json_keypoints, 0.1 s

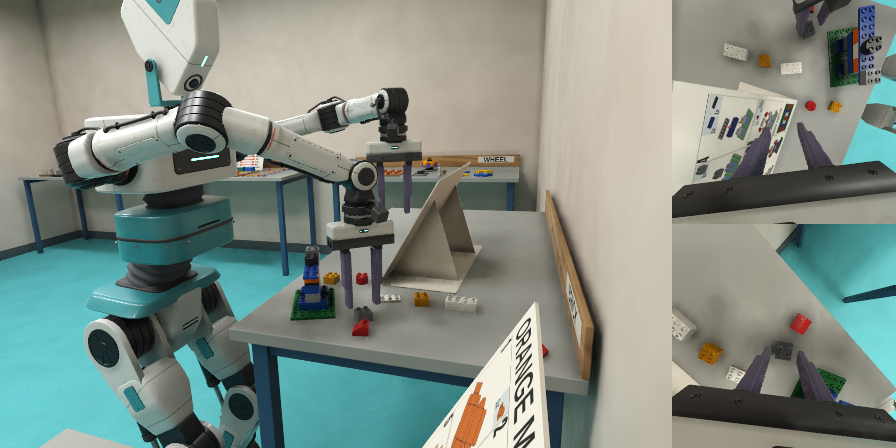R 549 -46 44, 0 0 -100, -78 -62 0, 48. L 550 200 187, 0 0 -100, -91 -41 0, 48. Base. Camera 864 -882 411, -39 89 -22, 92 39 -5
{"right": {"points": [549.1, -45.7, 164.1, 575.9, -24.9, 44.1, 523.0, -67.3, 44.1]}, "left": {"points": [550.1, 199.8, 307.4, 518.8, 186.1, 187.4, 581.3, 214.0, 187.4]}, "base": [0.0, 0.0, 0.000]}

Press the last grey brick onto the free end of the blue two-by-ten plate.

{"right": {"points": [549.1, -45.8, 159.7, 576.0, -24.9, 39.8, 523.1, -67.3, 39.7]}, "left": {"points": [550.2, 199.7, 307.3, 518.8, 186.0, 187.3, 581.4, 213.9, 187.3]}}
